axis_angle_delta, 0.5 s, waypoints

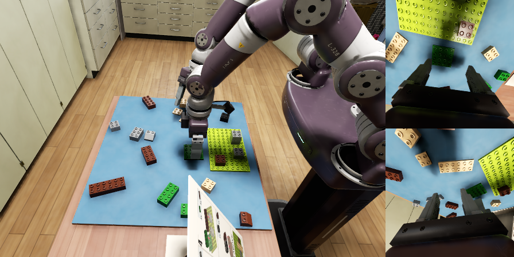R 483 -109 987, 26 28 -92, -87 48 -10, 52. L 450 44 959, 0 0 -100, -4 100 0, 84. Base. Camera 495 540 1495, -5 -72 -69, -100 0 7

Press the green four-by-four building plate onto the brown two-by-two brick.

right position: 18.9 2.7 -2.7; rotation: 0.26 -0.06 -0.96 29.4
left position: 0.0 -2.2 -1.5; rotation: 0.64 0.77 0.03 0.2; gripper: 8.4
base: 0.0 0.0 0.0
